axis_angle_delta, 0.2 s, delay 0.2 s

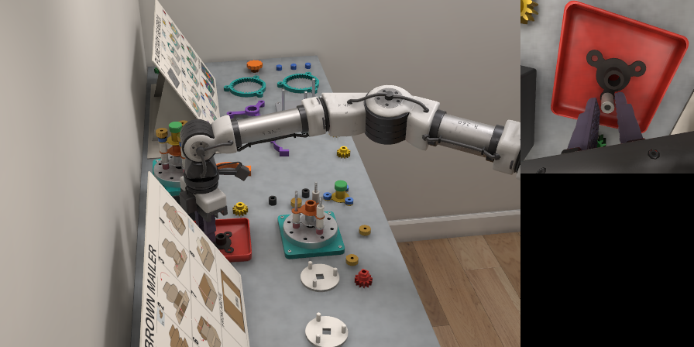R 891 -231 832, 0 0 -100, -43 90 0, 20. Base. Camera 900 930 1740, -9 -83 -55, -99 12 -3

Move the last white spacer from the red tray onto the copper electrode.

position: 0.0 0.0 0.6; rotation: -0.03 -0.87 0.49 0.1; gripper: 0.0
base: 0.0 0.0 0.0
